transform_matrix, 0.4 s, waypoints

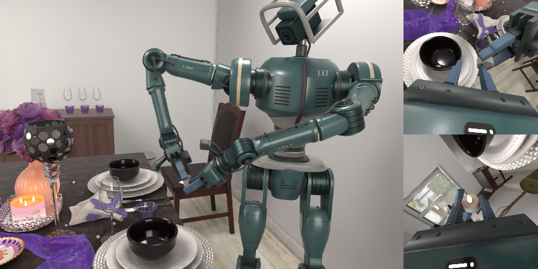R 313 -360 213, 79 48 -39, -53 20 -82, 37. L 351 -338 213, -17 -74 -65, -98 17 6, 39. Camera 1198 -188 591, -96 -14 -24, -15 99 3
right matrix: 0.315 -0.533 0.785 0.313 -0.854 0.202 0.479 -0.360 -0.414 -0.822 -0.392 0.213; gripper: 0.037
left matrix: -0.066 -0.983 -0.173 0.351 -0.647 0.174 -0.742 -0.338 0.760 0.063 -0.647 0.213; gripper: 0.039

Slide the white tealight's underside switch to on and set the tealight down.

right matrix: 0.307 -0.590 0.747 0.308 -0.857 0.169 0.486 -0.352 -0.413 -0.790 -0.453 0.196; gripper: 0.034
left matrix: -0.017 -0.984 -0.176 0.350 -0.595 0.151 -0.790 -0.350 0.804 0.091 -0.588 0.234
